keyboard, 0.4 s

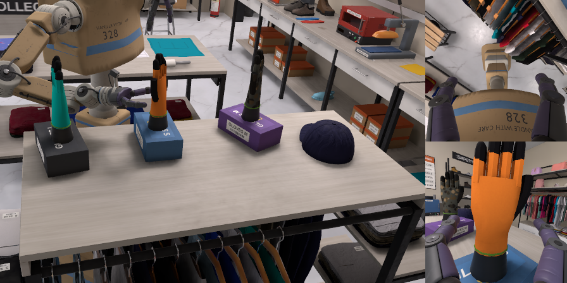R -123 579 1230, 92 -22 -31, -33 -4 -94, 124, tips 0 -69 145, 0 71 145. L -151 470 1655, 0 100 0, -44 0 -90, 126, tips 0 75 146, 0 -74 147. Camera 747, 5 50 86, 99 -10 0

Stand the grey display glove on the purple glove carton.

R> a63 r2 w21 x5 thumb 0 1 1
